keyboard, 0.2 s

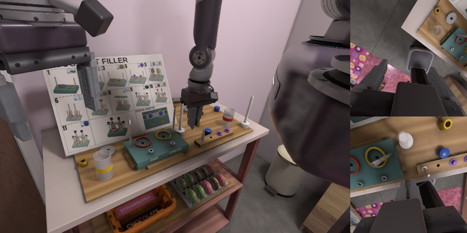R 85 317 533, 0 100 0, 86 0 50, 10. L -161 138 236, 0 100 0, 52 0 86, 94. Base. Camera 438, 3 49 87, 100 -7 0

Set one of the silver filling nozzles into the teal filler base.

R> a37 f4 s23 q7 x2
